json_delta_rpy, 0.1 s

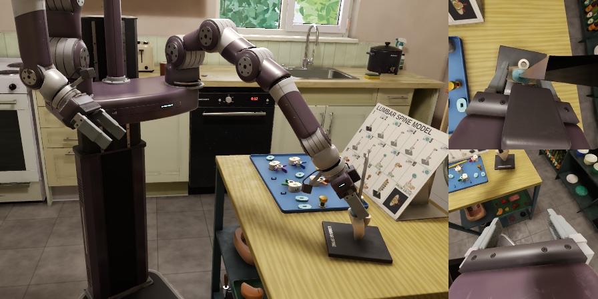R 299 -164 303, 58 53 -62, 74 -65 13, 94. L 661 371 117, 43 45 -78, 72 -70 -1, 59. Base. Camera 1156 -496 627, -73 58 -36, 61 79 4

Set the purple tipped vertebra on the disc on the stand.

{"left": {"position": {"x": -4.4, "y": -4.7, "z": 3.3}}}
